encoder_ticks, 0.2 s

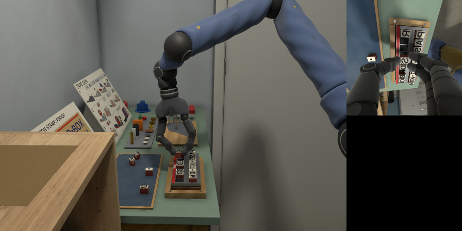R joints -1 133 -5 115 -64 46 -36, 514 -579 93, -11 15 -98, -92 37 16, 17, tips 0 -20 176, 15 20 178, -15 19 178. Torso joints 383. Base. Camera 875 383 523, -32 -90 -29, -94 34 -1
2031,3563,1989,3355,1319,2572,1637,17,0,-20,176,15,20,178,-15,19,178,383,0,0,2048

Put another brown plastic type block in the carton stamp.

2022,3565,1991,3350,1318,2577,1634,2,0,-14,174,15,14,176,-15,13,176,383,0,0,2048
